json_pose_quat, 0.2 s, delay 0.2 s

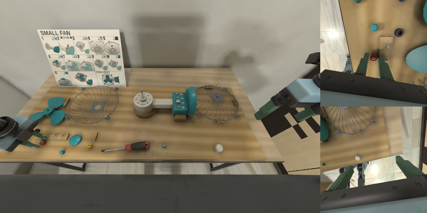R 374 -351 225, 1 0 -100, -2 -100 0, 110. L 358 508 37, 0 0 -100, 97 -24 0, 26. Base. Head 0 55. Camera 202 0 514, 58 0 -82, 0 -100 0
{"right": {"position": [0.374, -0.351, 0.225], "rotation": [0.001, -1.000, 0.012, -0.004], "gripper": 0.110}, "left": {"position": [0.358, 0.508, 0.037], "rotation": [0.001, 0.786, 0.618, -0.001], "gripper": 0.026}, "base": [0.000, 0.000, 0.000], "head": [0.001, 0.954]}

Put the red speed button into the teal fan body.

{"left": {"rotation": [-0.002, 0.786, 0.618, -0.004], "gripper": 0.000}}
